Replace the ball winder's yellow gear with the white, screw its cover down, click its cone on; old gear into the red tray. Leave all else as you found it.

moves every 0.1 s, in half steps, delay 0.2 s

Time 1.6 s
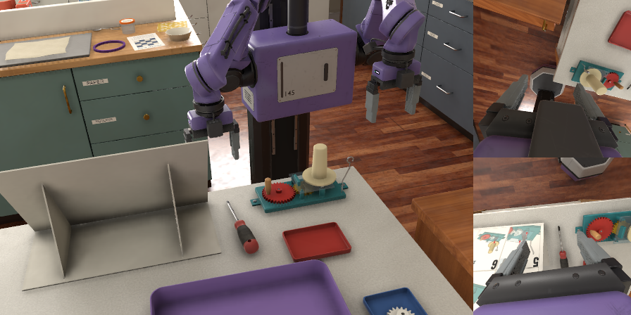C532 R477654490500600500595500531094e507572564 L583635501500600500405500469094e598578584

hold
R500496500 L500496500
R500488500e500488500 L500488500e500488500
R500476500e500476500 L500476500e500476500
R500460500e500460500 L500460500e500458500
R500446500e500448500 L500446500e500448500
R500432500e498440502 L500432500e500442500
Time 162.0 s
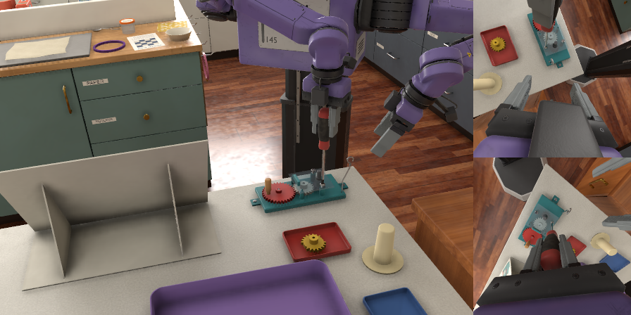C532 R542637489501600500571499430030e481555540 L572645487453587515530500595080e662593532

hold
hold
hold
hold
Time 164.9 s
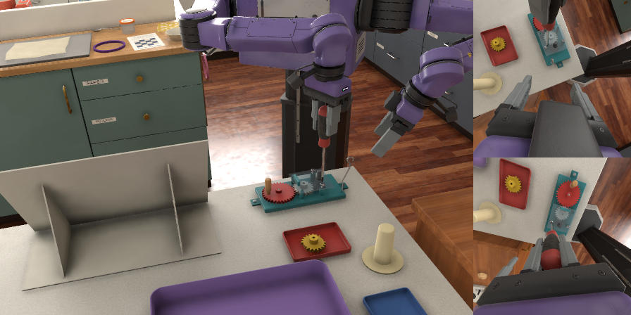C532 R542636489499600500421499562030e472589533 L572645487453587515530500595080e662593532

R500500500500344500500e510558505
R500500500500384500500
R500504500
R500510500
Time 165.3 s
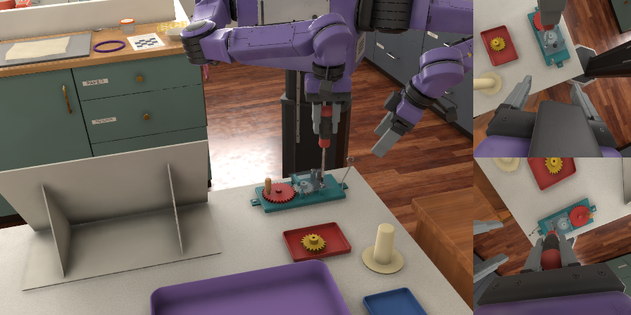C532 R542636489499600499402499482030e473598534 L572645487453587515530500595080e662593532

R500516502
R500514502
R500510502500498500500
hold
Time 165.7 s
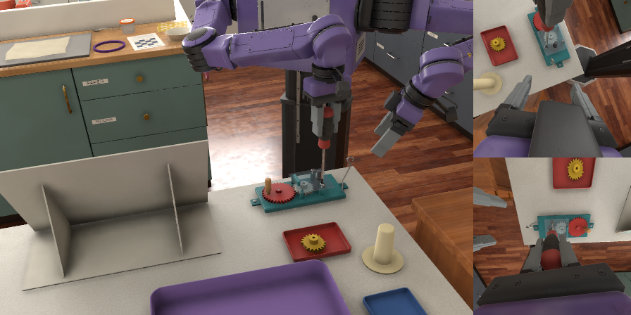C532 R543637489500600498407499463030e473600534 L572645487453587515530500595080e662593532

hold
hold
R498508500502548500500e498488498
R498508500502596500500e494474498
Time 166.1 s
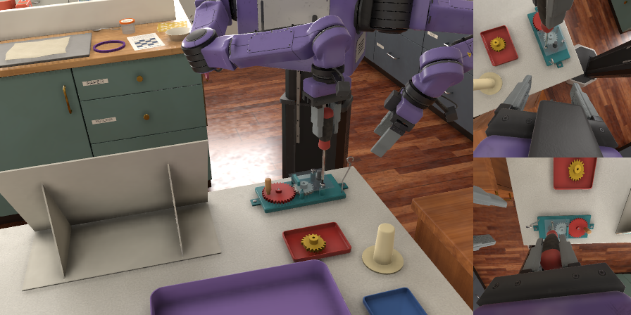C532 R543637489500600498407499462030e473600534 L572645487453587515530500595080e662593532

R498508500500640500500e492458495
R498508500502658500500e490450497
R498508500502664500500e492446497
R498508500502664500500e496448498
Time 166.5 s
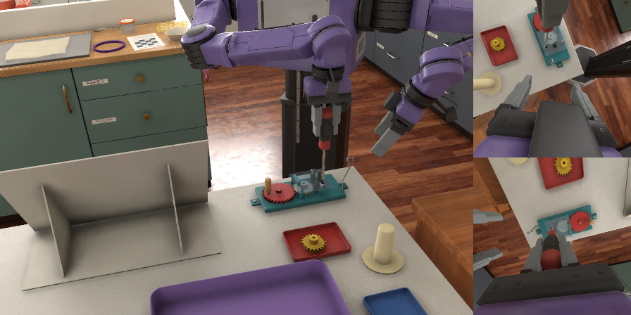C532 R542637489499600498400500507030e472595533 L572645487453587515530500595080e662593532

R498508502502664500500e498448500
R498508502502664500500e498446502
R498508502502666500500e502444502
R498508502502666500500e506444502
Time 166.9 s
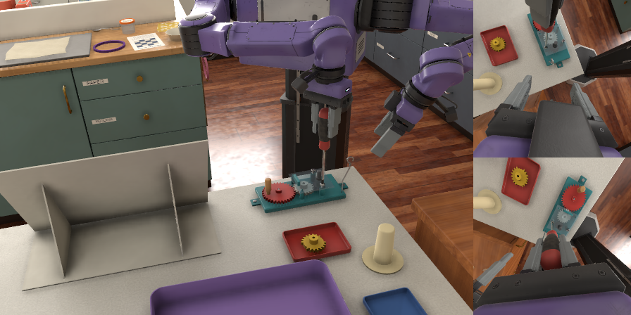C532 R542637489499600498439500579030e471587533 L572645487453587515530500595080e662593532

R500508502504666500500e508446505
R500508502504666500500e510444507
R500508504504666498500e510446507
R500508504502666498500e514446507
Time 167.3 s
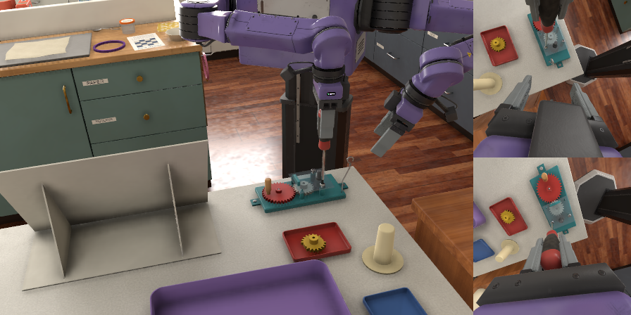C532 R542637489499600499520501598030e472578534 L572645487453587515530500595080e662593532

R502508504502666498500e511448511
R502508502502664498500e517448511
R502508502502664498500e519448513
R502508502502664498500e523448514
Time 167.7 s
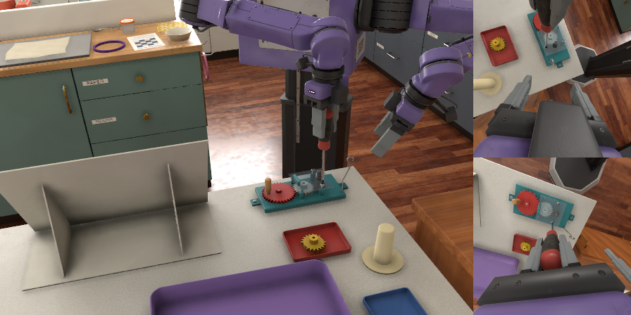C532 R542637489500600500587500548030e474569535 L572645487453587515530500595080e662593532

R502508502502666498500e525448516
R502508500502666498500e529448518
R502508500502666498500e535448520
R502508500500658498500e537450522
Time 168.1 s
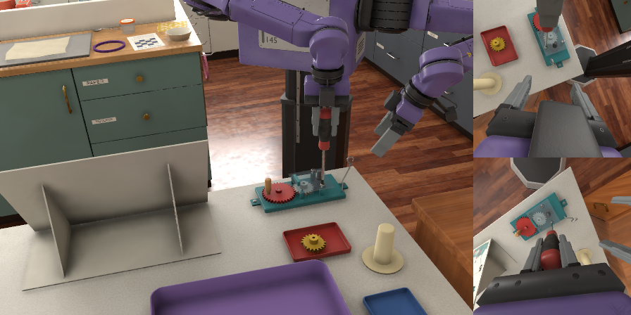C532 R542637489501600500594500466030e477561538 L572645487453587515530500595080e662593532

R502508500500618498500
hold
hold
R500508500502512498500
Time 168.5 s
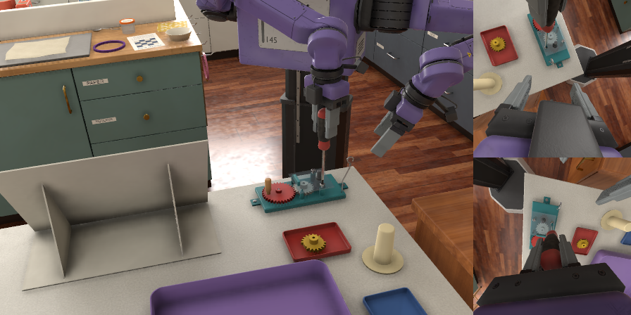C532 R543637489501600499545499411030e482554541 L572645487453587515530500595080e662593532

hold
hold
hold
R500498500
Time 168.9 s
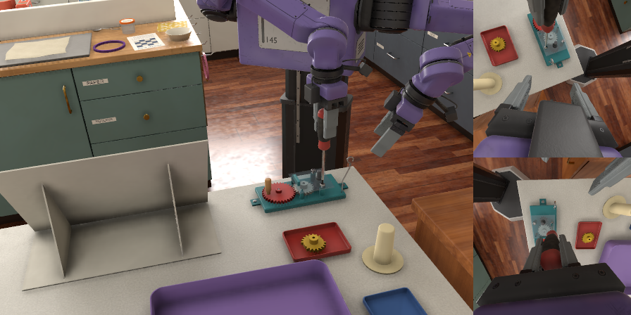C532 R542637489501600500538499407030e482554541 L572645487453587515530500595080e662593532

R500490500
hold
R500488500500492500500
R500492502500452500500
R500496502500406500500e475530484
